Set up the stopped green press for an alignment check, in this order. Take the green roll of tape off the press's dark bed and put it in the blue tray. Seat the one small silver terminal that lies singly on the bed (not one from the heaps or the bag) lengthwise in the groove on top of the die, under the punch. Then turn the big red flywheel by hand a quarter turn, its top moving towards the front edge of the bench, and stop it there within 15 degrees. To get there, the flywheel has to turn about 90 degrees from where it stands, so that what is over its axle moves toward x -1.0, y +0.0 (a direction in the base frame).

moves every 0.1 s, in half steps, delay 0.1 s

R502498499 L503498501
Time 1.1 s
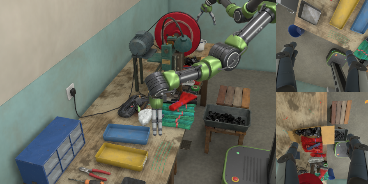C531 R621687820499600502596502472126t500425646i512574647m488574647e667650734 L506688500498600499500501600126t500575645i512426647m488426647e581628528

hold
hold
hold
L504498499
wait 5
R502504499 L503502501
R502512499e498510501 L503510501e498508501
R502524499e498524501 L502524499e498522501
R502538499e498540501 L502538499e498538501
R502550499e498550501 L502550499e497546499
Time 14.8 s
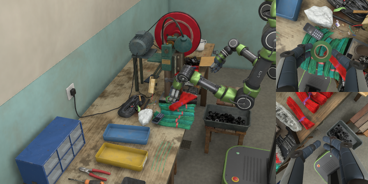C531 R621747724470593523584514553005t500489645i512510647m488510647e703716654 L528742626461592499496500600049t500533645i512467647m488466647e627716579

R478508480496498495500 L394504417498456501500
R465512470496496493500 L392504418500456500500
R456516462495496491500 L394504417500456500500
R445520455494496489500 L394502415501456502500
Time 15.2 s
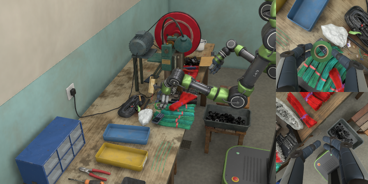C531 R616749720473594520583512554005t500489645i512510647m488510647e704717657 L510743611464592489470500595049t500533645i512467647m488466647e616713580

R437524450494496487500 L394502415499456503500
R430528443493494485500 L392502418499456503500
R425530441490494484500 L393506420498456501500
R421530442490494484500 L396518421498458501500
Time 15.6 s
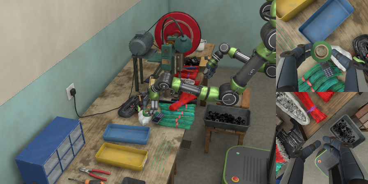C531 R604754711481597516583507556005t500489645i512510647m488510647e701718666 L491744597468592479446500584049t500533645i512467647m488466647e603706579

R420528444490496484500 L403536425501460502500
R423524452491496486500 L423564439501468502500
R425520460492496488500 L448586458501478502500
R432518472492496488500 L473596477499488503500
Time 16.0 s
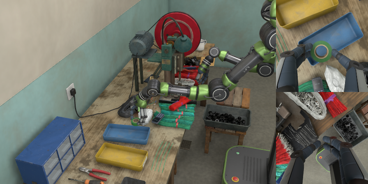C531 R589759701491599510582502558005t500489645i512510647m488510647e690720674 L476755585473592473429500571049t500533645i512467647m488466647e590698578

R435514484494498489500 L491592492
R444510496495500491500 L500582500
R451506504496500493500 L503568503
R458504508496500493500 L505550503
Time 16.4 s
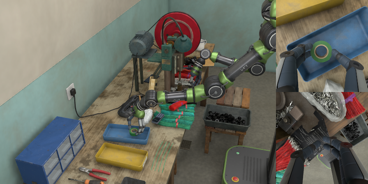C531 R580761700496600507581499558005t500489645i512510647m488510647e678719678 L475768584473592472429500570049t500533645i512467647m488466647e586694578

R465504508 L503534501t500491499i500508499m500507499
R474502504499500496500 L504520501t500497500i500503500m500503500
R482502504 L503504501t500501500i500499500m500499500
L504482501t500502500i500498500m500498500
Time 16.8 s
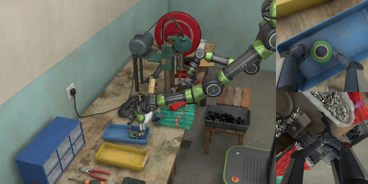C531 R575762701499600506581497558005t500489645i512510647m488510647e671718680 L475772584472592472429500570051t500534645i512467647m488466647e584692578

R496500501 L504460501t500503500i500496500m500496500
L505432503t500504500i500496500m500495500
R502498499500500500500 L508414506t500507500i500494500m500494500
L513410508m500497500
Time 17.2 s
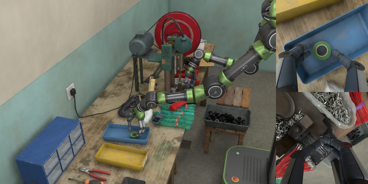C531 R574762701499600506581497558005t500489645i512510647m488510647e670718680 L475762585472592472429500570062t500540645i512462647m488460647e588696578

L515414512
L515428512
L512444511
L509464508
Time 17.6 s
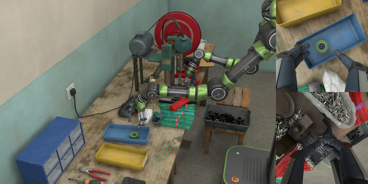C531 R574762701499600506581497558005t500489645i512510647m488510647e670718680 L478750587472592472429500570065t500542645i512460647m488459647e592699578

hold
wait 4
R503498501
R503498503 L503498501
hold
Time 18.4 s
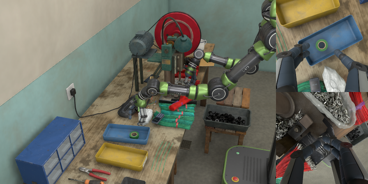C531 R574762701499600506581497558005t500489645i512510647m488510647e670718680 L478749587472592472429500570065t500542645i512460647m488459647e592699579

hold
hold
R502500499
R500504500498502501500
R499508503496504499500
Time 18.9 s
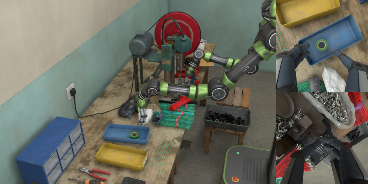C531 R574762702499600506581497558005t500489645i512510647m488510647e670718680 L478749587472592472429500570065t500542645i512460647m488459647e592699579

R497510505492506501500
R497510505491506499500
R497512503494506500500
R499510503496504499500
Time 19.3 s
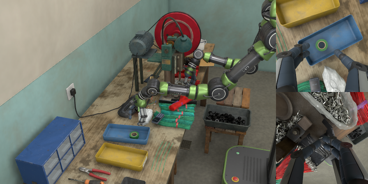C531 R574764702500600501583499555005t500489645i512510647m488510647e669718681 L478749587472592472429500570065t500542645i512460647m488459647e592699579

R501510502
R501506502498502501500
hold
R500502500
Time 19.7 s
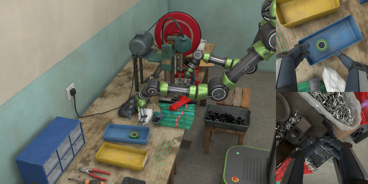C531 R573766702500600500584500554005t500489645i512510647m488510647e669717682 L478749587472592472429500570065t500542645i512460647m488459647e592699579

R502502499
R502502499
R502504499
R502506499
R502498499
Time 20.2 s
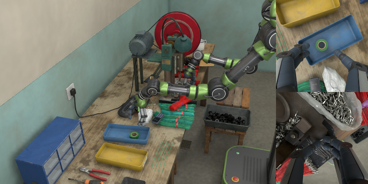C531 R573766702500600500584500554005t500489645i512510647m488510647e669717682 L478749587472592472429500570065t500542645i512460647m488459647e592699579

hold
Ri500501500m500501500
hold
hold
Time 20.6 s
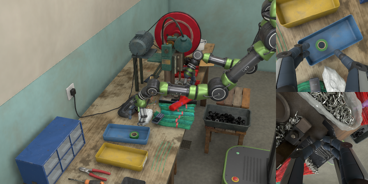C531 R573766702500600500584500554005t500489645i512511647m488511647e669718682 L478749587472592472429500570065t500542645i512460647m488459647e592699579

hold
Rt500505500i500495500m500495500
R502500499
Rt500505500i500494500m500495500
Rt500502499i500498499m500498499
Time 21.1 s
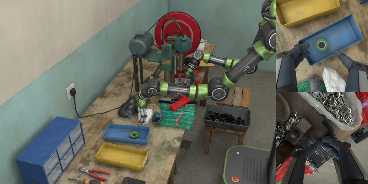C531 R573766702500600500584500554000t500493645i512507647m488507647e669718681 L478749587472592472429500570065t500542645i512460647m488459647e592699579

Rt500502499i500498499m500498499
Rt500502499i500498499m500498499
R502498499
R502494499
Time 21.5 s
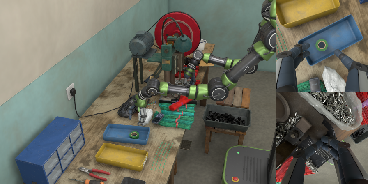C531 R573766702500600500584500554000t500494645i512506647m488505646e669718681 L478749587472592472429500570065t500542645i512460647m488459647e592699579

R502490499
R504484499503500501500
R508480497508500504500
R513478496510500505500
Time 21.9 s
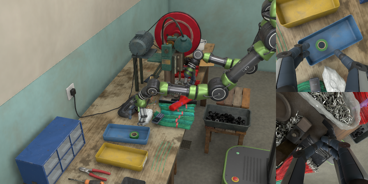C531 R574764702499600503584500554000t500494645i512506647m488505646e670718681 L478749587472592472429500570065t500542645i512460647m488459647e592699579

R515482495510500505500
R511488496
hold
hold
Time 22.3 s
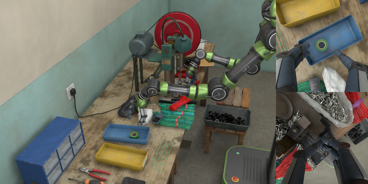C531 R575762702497600506584499554000t500494645i512506647m488505646e673718680 L478749587472592472429500570065t500542645i512460647m488459647e592699579

hold
R506492494508492510500
R513486489515482520500
R518482484520476529500
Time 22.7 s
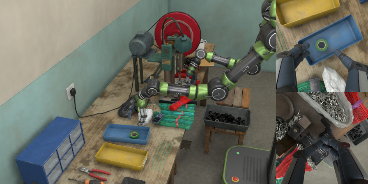C531 R576761701492599509582501557000t500494645i512506647m488505646e676719679 L478749587472592472429500570065t500542645i512460647m488459647e592699579

R516478484521474531500
R511476484523474530500
R506476485523474530500
R503476484523474530500
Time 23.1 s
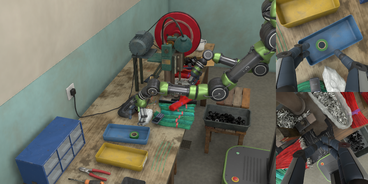C531 R577756698470593520570507571000t500494645i512506647m488505646e687720675 L478749587472592472429500570065t500542645i512460647m488459647e592699579

R502476487522474533500
R500474487522472533500
R500476487523470530500
R501484491531456517500
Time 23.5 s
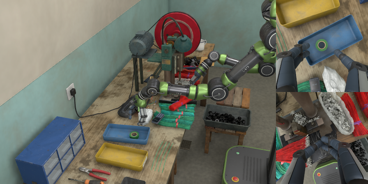C531 R577753696452584525557509581000t500494645i512506647m488505646e696719672 L478749587472592472429500570065t500542645i512460647m488459647e592699579

R501492496543440502500
R501498497559422489500
R500500500570410483500
R502500499579402478500
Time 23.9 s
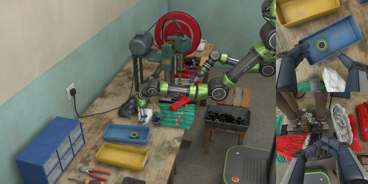C531 R576752696441576528512474596000t500494645i512506647m488505646e694719673 L478749587472592472429500570065t500542645i512460647m488459647e592699579

R502500499582400475500
R504500499583402470500
R502498499582404466500
R502498499583406464500
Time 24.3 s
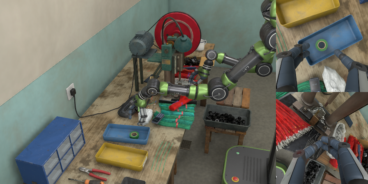C531 R576752696437572529462439569000t500494645i512506647m488505646e687720675 L478749587472592472429500570065t500542645i512460647m488459647e592699579

R500498500582404460500
R502498499581404458500
R502498499578404455500
R502498499577404453500
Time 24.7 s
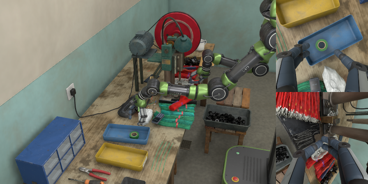C531 R576752696438574528422437494000t500494645i512506647m488505646e682719675 L478749587472592472429500570065t500542645i512460647m488459647e592699579

R500498500575404452500
R501498502567410454500
R499496498556420460500
R485488486540438470500
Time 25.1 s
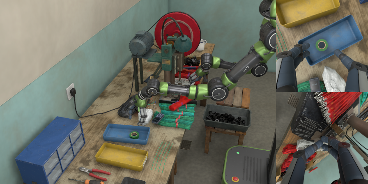C531 R576752695444579526429471436000t500494645i512506647m488505646e680719674 L478749587472592472429500570065t500542645i512460647m488459647e592699579

R470480472528454476500
R456472462519468481500
R453474461515474482500
R456476464512478485500
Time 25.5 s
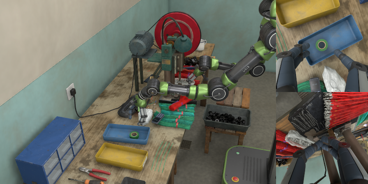C531 R570748690448582525440486421000t500494645i512506647m488505646e672718673 L478749587472592472429500570065t500542645i512460647m488459647e592699579

R461482471511480488500
R466486480508486493500
R470492487
R477498493502496499500
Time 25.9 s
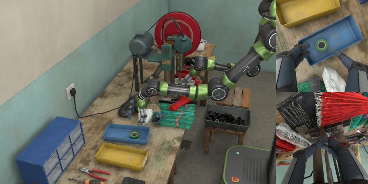C531 R563746686451583525447494415000t500494645i512506647m488505646e665717671 L478749587472592472429500570065t500542645i512460647m488459647e592699579

R482500497
R489500499
hold
hold
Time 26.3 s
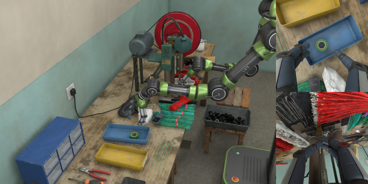C531 R561746685450583524448494415000t500494645i512506647m488505646e663716670 L478749587472592472429500570065t500542645i512460647m488459647e592699579

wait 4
R495502504
R487502506
R482504508
R480504511
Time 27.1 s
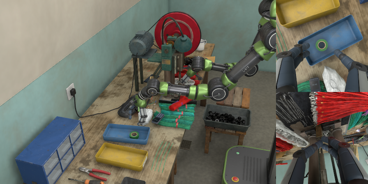C531 R559746686450583524448494415000t500494645i512506647m488505646e661716670 L478749587472592472429500570065t500542645i512460647m488459647e592699579

R481504513
R484502516
R493500517
R502500518
